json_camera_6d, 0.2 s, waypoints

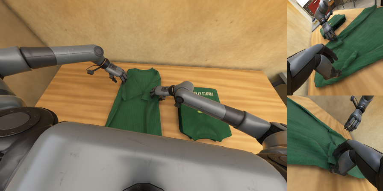R 90 16 680, -17 41 90, -91 -41 2, 36, tips 17 21 123, 26 73 125, 6 73 125, -15 73 121. L -167 -97 657, 0 47 88, -99 -14 7, 35, tips 17 -21 124, 26 -73 125, 6 -73 125, -15 -73 121. Base. Head 9 62. Camera 643, 0 -47 -88
{"right": {"position": [0.090, 0.016, 0.680], "rotation": [-0.373, 0.816, -0.441, -0.913, -0.408, 0.017], "gripper": 0.036, "thumb": [0.017, 0.021, 0.123], "index": [0.026, 0.073, 0.125], "middle": [0.006, 0.073, 0.125], "ring": [-0.015, 0.073, 0.121]}, "left": {"position": [-0.167, -0.097, 0.657], "rotation": [-0.151, 0.873, -0.463, -0.988, -0.136, 0.067], "gripper": 0.035, "thumb": [0.017, -0.021, 0.124], "index": [0.026, -0.073, 0.125], "middle": [0.006, -0.073, 0.125], "ring": [-0.015, -0.073, 0.121]}, "base": [0.000, 0.000, 0.000], "head": [0.156, 1.083]}

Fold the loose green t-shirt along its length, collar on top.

{"right": {"position": [0.089, 0.016, 0.681], "rotation": [-0.374, 0.816, -0.441, -0.913, -0.409, 0.017], "gripper": 0.026, "thumb": [0.017, 0.025, 0.123], "index": [0.025, 0.067, 0.125], "middle": [0.006, 0.068, 0.125], "ring": [-0.015, 0.068, 0.121]}, "left": {"position": [-0.167, -0.097, 0.657], "rotation": [-0.151, 0.873, -0.463, -0.988, -0.136, 0.067], "gripper": 0.036, "thumb": [0.017, -0.021, 0.124], "index": [0.026, -0.073, 0.125], "middle": [0.006, -0.074, 0.124], "ring": [-0.015, -0.073, 0.121]}, "base": [0.000, 0.000, 0.000], "head": [0.156, 1.082]}
